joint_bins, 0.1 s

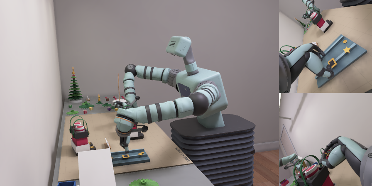R joints 111 56 -123 119 93 78 24, 524 -1 154, 4 100 2, 92 -4 40, 3, tips 15 29 90, 15 51 92, 5 37 62. L joints 83 81 -70 71 163 -92 -59, 569 373 56, 0 -1 -100, -4 100 -1, 22, tips 14 -15 91, 14 -63 92, 6 -36 63. Torso joints 123. Base. Camera 738 1494 539, -20 -96 -20, -98 22 -3

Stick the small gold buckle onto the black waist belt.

126 127 128 127 127 129 128 8 128 128 128 128 128 128 128 128 128 125 126 131 127 126 127 128 68 128 128 128 128 128 128 128 128 128 130 128 128 128
